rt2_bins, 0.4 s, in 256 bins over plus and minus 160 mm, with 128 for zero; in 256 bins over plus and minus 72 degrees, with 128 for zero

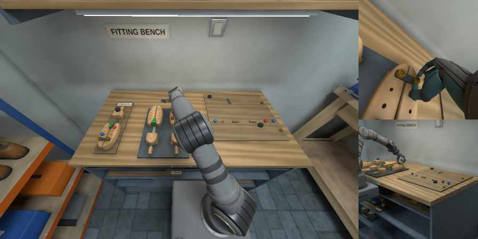R 590 153 62, -1 0 -100, 95 -32 -1, 11, tips 14 22 90, 15 55 91, 6 37 54. Base. Head 0 49. Camera 17 160 621, 65 0 -76, 0 -100 0

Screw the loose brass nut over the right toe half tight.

0 129 130 128 128 128 203 219 128 128 128 127 128 128 128 128 133 128 128 128 128 128
